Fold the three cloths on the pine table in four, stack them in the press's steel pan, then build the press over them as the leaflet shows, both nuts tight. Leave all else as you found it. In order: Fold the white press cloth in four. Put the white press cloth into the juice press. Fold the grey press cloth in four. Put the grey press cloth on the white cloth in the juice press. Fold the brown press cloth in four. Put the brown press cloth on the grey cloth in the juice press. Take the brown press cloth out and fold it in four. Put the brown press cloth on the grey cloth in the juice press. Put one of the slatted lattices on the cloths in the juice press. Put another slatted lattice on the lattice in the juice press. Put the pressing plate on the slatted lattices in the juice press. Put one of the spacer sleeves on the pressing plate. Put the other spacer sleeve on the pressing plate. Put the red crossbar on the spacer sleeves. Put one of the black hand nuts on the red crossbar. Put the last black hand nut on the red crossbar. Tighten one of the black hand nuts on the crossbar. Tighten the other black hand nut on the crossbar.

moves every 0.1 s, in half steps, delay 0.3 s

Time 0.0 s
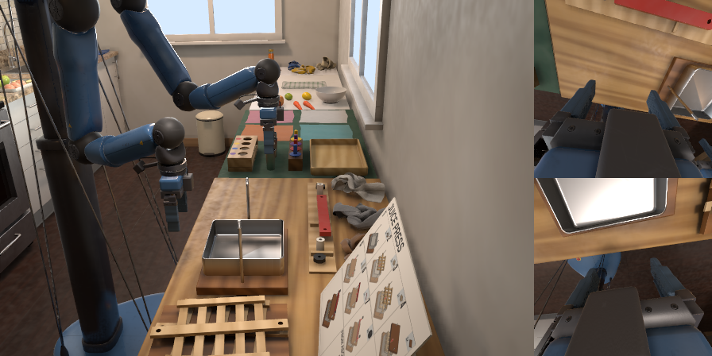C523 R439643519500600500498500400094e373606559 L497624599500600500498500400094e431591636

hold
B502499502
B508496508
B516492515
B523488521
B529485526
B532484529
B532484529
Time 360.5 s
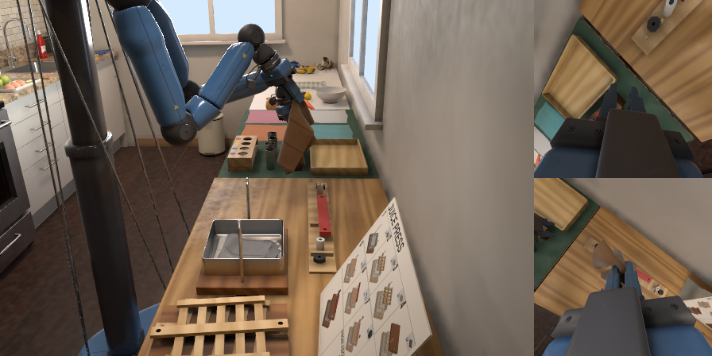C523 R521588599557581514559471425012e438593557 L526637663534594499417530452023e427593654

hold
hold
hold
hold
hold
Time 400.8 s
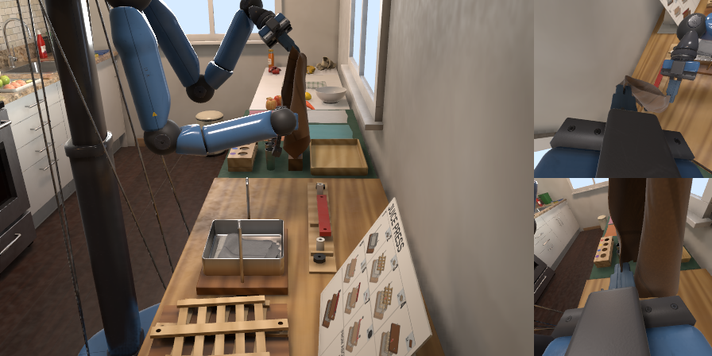C523 R507609617499529596600500501002e429596546 L520557626560556443423559477002e439589655

hold
hold
R502494487494502497500 L499500504501500499500
R505490473489506491500 L500502508503500500500
R506490461485508490500 L500504514504500501500
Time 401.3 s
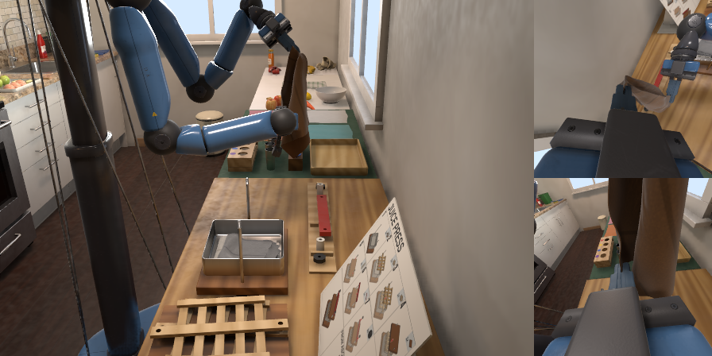C523 R507609617499529596600500501002e429596546 L520557626560556443423559477002e439589655

R509488452480510488500 L500506517504498501500
R512484452479512487500 L500510517504498501500
R512484455478512485500 L500512517507498502500
R511486459473512487500 L500514517510498502500
R511486465473512490500 L500516517511498503500
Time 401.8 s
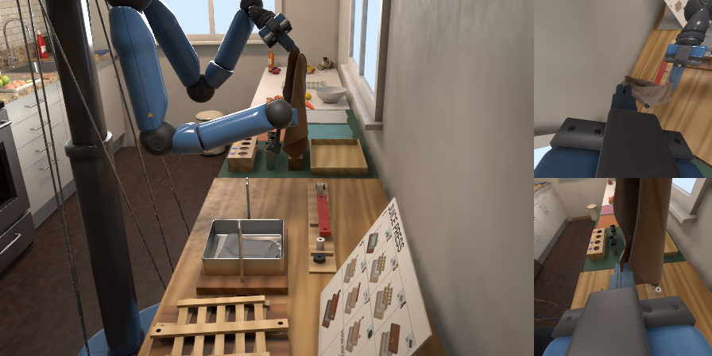C523 R509606607509541591599491494002e425596545 L520558629560558445423560478002e439589656

R510486468473510490500 L500522517514496503500
R510486470472508491500 L500526517517496503500
R509486472472508491500 L500528517518496505500
R508488473472510491500 L500532517517496506500
R509490478470510492500 L498536516515496505500
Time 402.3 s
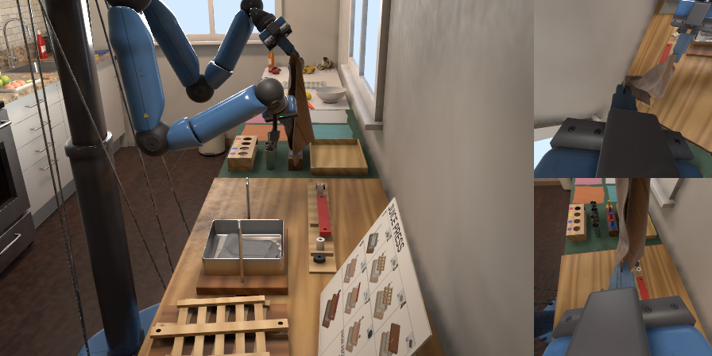C523 R512602596524560576597478488002e424596545 L520563634560565453422560483002e438589655

R509492480470508492500 L498536516517496503500
R507494485470508492500 L498536516517496503500
R507498487472510494500 L498538513517496506500
R507500490472508494500 L498540513518496507500
R507502490472506497500 L498542513518498510500
